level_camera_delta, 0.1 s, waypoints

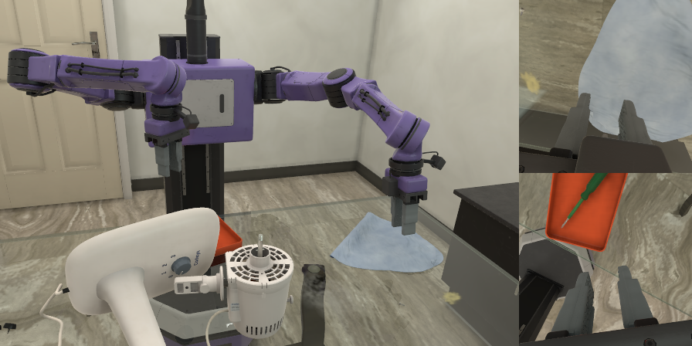R -198 378 891, 0 100 0, -53 0 -85, 29. L 335 458 795, 10 99 -10, -19 12 97, 34. Camera 1300, 1 40 92, 100 -3 0

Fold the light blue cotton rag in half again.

R500500499499500499500 L450500500509538503503
